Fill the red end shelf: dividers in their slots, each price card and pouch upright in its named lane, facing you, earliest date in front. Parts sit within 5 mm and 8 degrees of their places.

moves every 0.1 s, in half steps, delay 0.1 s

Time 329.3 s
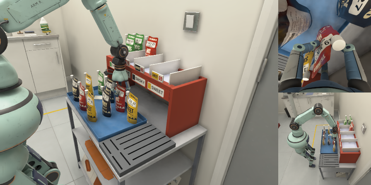C527 R475618479500600500578500562030t500477648i519511648m479512648e439482449

Rt500503499i493496499m507496499
Rt500504498i495497498m504497498
Rt500508497i490494496m509495496
Rt500513495i486492493m513493493
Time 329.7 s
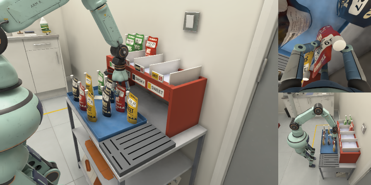C527 R475618479500600500578500562026t500478648i517510648m481511648e439482449

Rt500514495i485491492m515492493
R500498500
R500484500
R500466500
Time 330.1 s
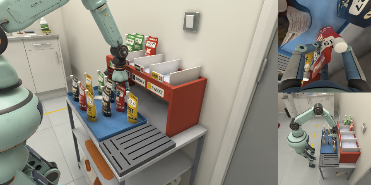C527 R475617479500600500578500562017t500483647i513509647m486509646e439482449

R500444500
R500424500
R498408500
R494398499
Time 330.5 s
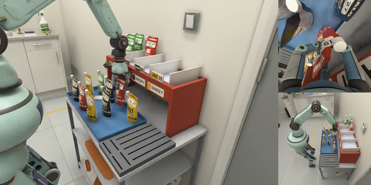C527 R475604479500600500578500562017t500483647i513508647m486509646e435474446

R492398501
R492394503
R491394505
R493396505
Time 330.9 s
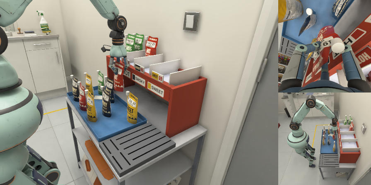C527 R474581480500600500578500562016t500483647i513508646m486509646e426460439

R495398508500502502500
R497398512
R500396518500502500500
R506400523500504500500
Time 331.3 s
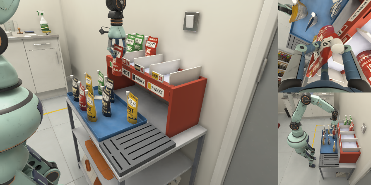C527 R473558482500600500579500562016t500483647i513507646m486509646e418451433

R519410530500504500500
R532424539
R549450549500502500500
R565472559500504500500
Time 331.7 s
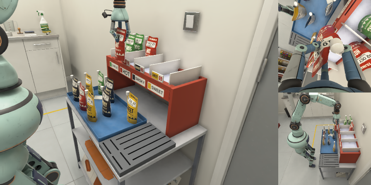C527 R478540489500600500580499560016t500483647i512507646m486509646e416450432

R574496562
R578514562
R578530560502502498500
R575538556
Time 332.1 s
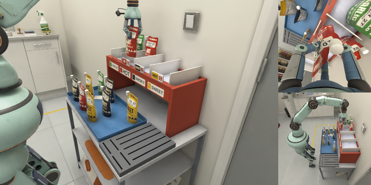C527 R494541503500600500581500558016t500483647i512507646m486509646e428465444

R562544546502502498500
R549546535
R530538521
R513526509
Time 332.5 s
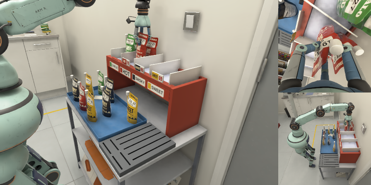C527 R506551512500600500582500557016t500483647i512507646m486509646e440491454

R504512502500500498500
hold
R500498500
hold
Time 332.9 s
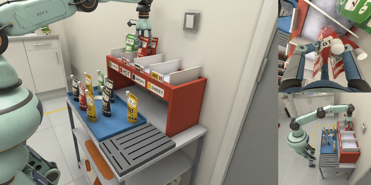C527 R507554513501600500582499557015t500483647i512507646m487509646e442496455

hold
hold
hold
R500498496498500500500
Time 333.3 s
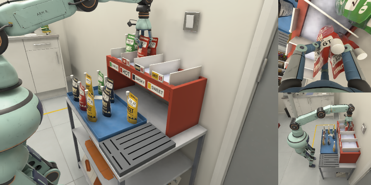C527 R507554513501600500582499557015t500483647i512507646m487509646e442495455

R501500494498500498500
R501502494498500498500
R498504496
R500510500498500500500
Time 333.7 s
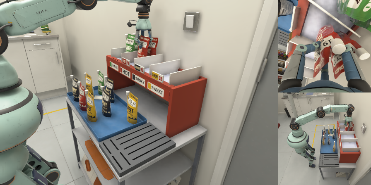C527 R507554511502600499582499557015t500483647i511507646m487509646e441494455

R500512500
hold
hold
hold
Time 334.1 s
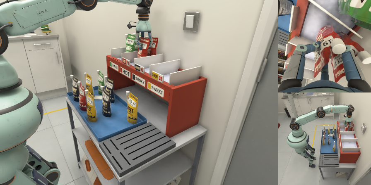C527 R507556512502600498582499557015t500483647i511507646m487509646e441494455

R500500500
R500502500i491494495m508493495
Rt500502498i498498498m502497498
Rt500491499i510505500m491504500
Rt500484500i517510501m484508501
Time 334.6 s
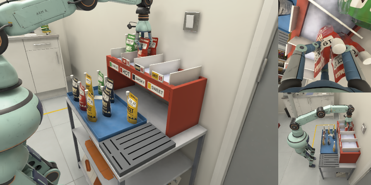C527 R507557512502600498582499557017t500481647i512507646m486509646e441494455

Rt500485500i517510501m484508501
Ri514508501
Rt500496500i506503500m495502500
Ri501500500m499500500
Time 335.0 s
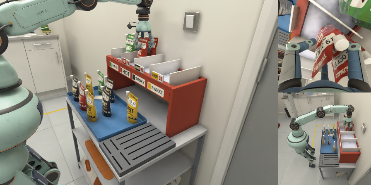C527 R507557511502600498582499557053t500465647i530518647m471517647e441494455

Rt500501500
hold
hold
hold
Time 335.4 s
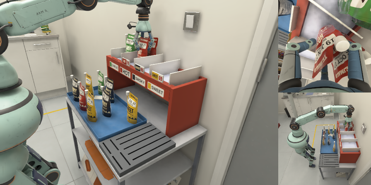C527 R507557511502600498582499557052t500466647i530517647m470517647e441494455

hold
hold
hold
R500498500
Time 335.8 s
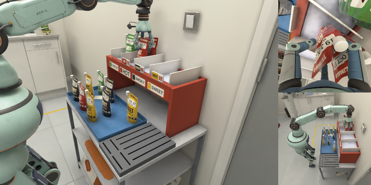C527 R507557511502600498582499557052t500466647i530517647m470517647e441494455

R500484500
R500466500
R500454500502500498500
R500450500
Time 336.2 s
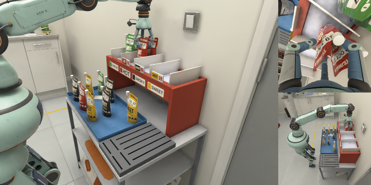C527 R508552512502600499582499557052t500466647i530517647m470517647e441494455

R500448500502500496500
R500452500502500496500
R494452495502500496500
R489458493
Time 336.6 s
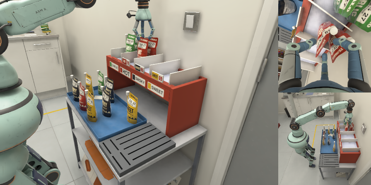C527 R508541511505600501582496557052t500466647i530517647m470517647e440492454

R470466483
R452478473
R437488468500500502500
R419508462
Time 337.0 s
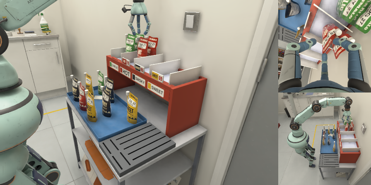C527 R500534507505600501582495557052t500466647i530517647m470517647e434475449

R409526461
R407540461498500502500
R411550465498500504500
R414558471
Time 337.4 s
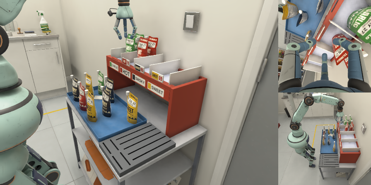C527 R481540499505600501582496557052t500466647i530517647m470517647e420456439

R416562474
R420566474500500504500
R422568476
R424568478
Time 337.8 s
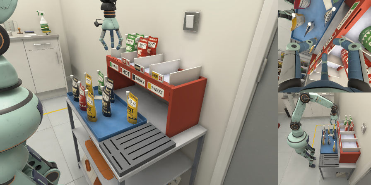C527 R462555493503600501582497557052t500466647i530517647m470517647e411449435

R424568478
R424570480500500504500
R426574481
R428574481
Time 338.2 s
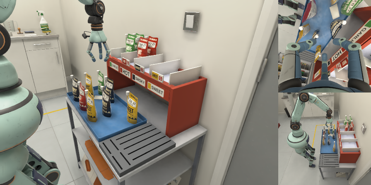C527 R445570488502600501582498557052t500466647i530517647m470517647e407447435

R427574483500500502500
R427574483
R429572483500500502500
R439562486
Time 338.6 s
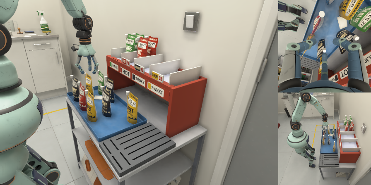C527 R429586484501600500582499557052t500466647i530517647m470517647e406450441

R455552490500500502500
R475536493
R488520497
R496508500
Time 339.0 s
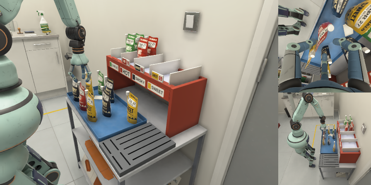C527 R421597481500600500582500557052t500466647i530517647m470517647e406454448

hold
hold
hold
hold
R500514500500504500500
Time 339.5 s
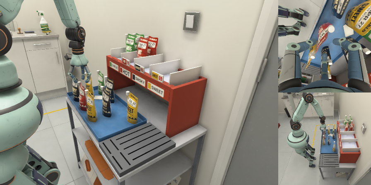C527 R420597482500600500582500557052t500466647i530517647m470517647e407455449

R498532498500506500500
R498546498500504500500
R500554500
R502558500502502502500
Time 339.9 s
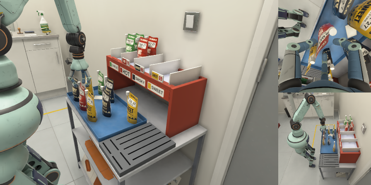C527 R420605481500600500584500555052t500466647i530517647m470517647e409459453

R500556500
R500548500502500502500
R500534500
R500518500
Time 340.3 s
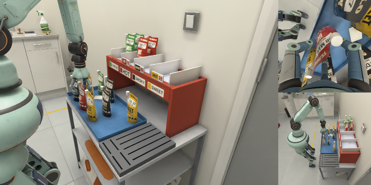C527 R420616481498600501584501554052t500466647i530517647m470517647e413468460

hold
hold
hold
Rt500506500i495497500m504497500
hold
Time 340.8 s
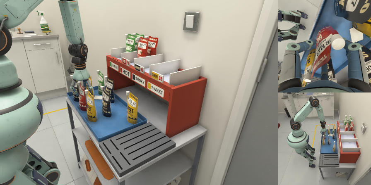C527 R420618481498600501584501554052t500466647i529517647m470517647e414470461

Rt500506500m505498500
Rt500506500i495497500m505498500
Rt500506500i495497500m505498500
Rt500506500i495497500m505497500
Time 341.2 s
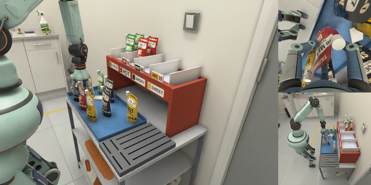C527 R420618481498600501584501554039t500473647i524514647m476514647e414470461

Rt500507499i494497499m505497499
Rt500507499i494497499m505497499
Rt500507499i494496499m506496499
Rt500507499i494496499
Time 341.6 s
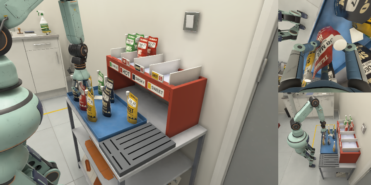C527 R420618481498600501584501554032t500478647i522513648m478513647e414470461

Rt500502499i494496499
Rt500504498i495497498m504498498
Rt500508497i491495496m508495497
Rt500512496i487493494m512493495
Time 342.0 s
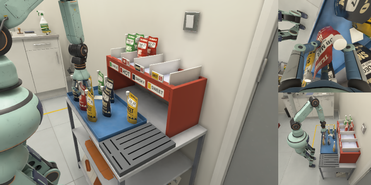C527 R420618481498600501584501554029t500479648i520511648m479512647e414470461

R500490500t500513495i487492493m514492494
R500474500
R502452500i489493494
R504428498
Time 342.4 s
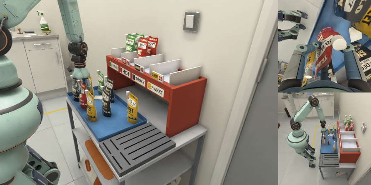C527 R420614481498600501584501554021t500483647i516510646m483510646e413468460

R514410497
R530402499
R544400500
R554404501
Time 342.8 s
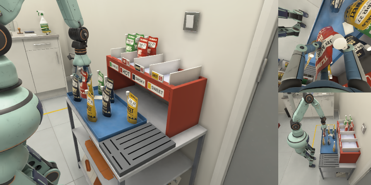C527 R425594481498600501584501554020t500484646i516509646m483510646e409455448

R560408502
R564412504
R568414507
R571414509
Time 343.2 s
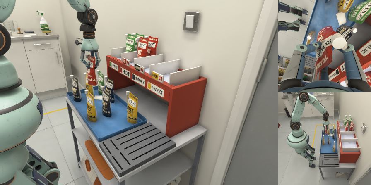C527 R438574482498600501584501554020t500484646i515509646m483510646e406447435

R571418511500498500500
R573420515
R574422519
R576424522500498498500
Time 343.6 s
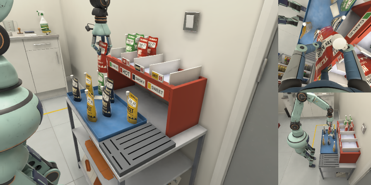C527 R454556485498600502583501555019t500484646i515509645m483510646e407445430

R574428525
R575428530
R579432534
R583440538500498498500
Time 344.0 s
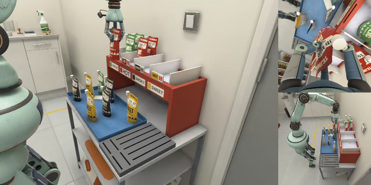C527 R471540491498600502583501556019t500484646i515509645m483510646e412448432

R582458540
R576482540
R565512537
R549542531
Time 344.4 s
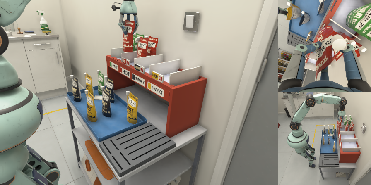C527 R488534500498600501582501557019t500484646i515509645m483510646e424459440

R534564521
R521574512
R510566505
R502548502
